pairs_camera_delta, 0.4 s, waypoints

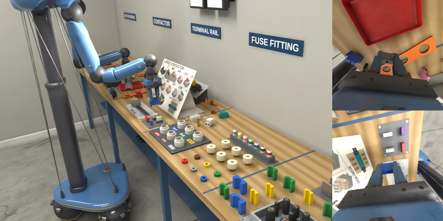R -69 -69 1853, 8 92 38, -89 24 -38, 31. L -278 -206 2364, 8 92 37, 97 1 -23, 31. Base. Camera 1623, -8 -92 -38

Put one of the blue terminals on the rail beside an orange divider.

R: position x=+0 y=+0 z=+0 grip=-31 | L: position x=+0 y=-44 z=-36 rotation rx=-0.8 ry=-9.7 rz=-3.8 grip=-31 | base forward=+0 left=+0 turn_left=+0.0
